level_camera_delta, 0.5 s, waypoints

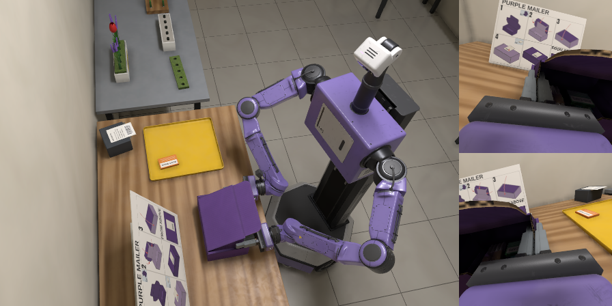R 53 1390 756, -99 4 -14, -14 1 99, 7. L 100 1390 537, -97 4 -24, -25 -1 97, 7. Base. Camera 2274, 4 83 56, 100 -5 0

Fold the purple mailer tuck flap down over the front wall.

R502506498501500501517 L501507501499500500517 B500500500
